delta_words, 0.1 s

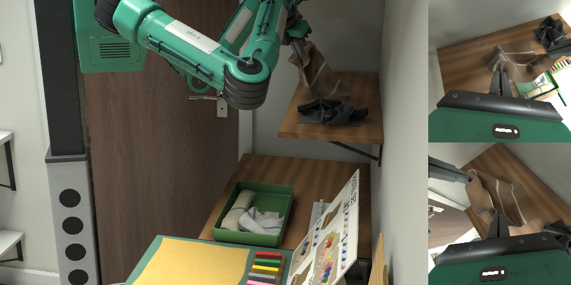R 250 353 1682, 41 79 45, 74 0 -67, 2. L 277 354 1829, 54 73 -41, -68 10 -72, 3. Base. Camera 1629, 0 35 94, 100 1 0

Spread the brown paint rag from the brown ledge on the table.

R left 7 up 19 away 15 tipaway 1 cw 3 tipright 1 open 1 L left 6 up 20 away 18 ccw 1 tipright 2 B500500500
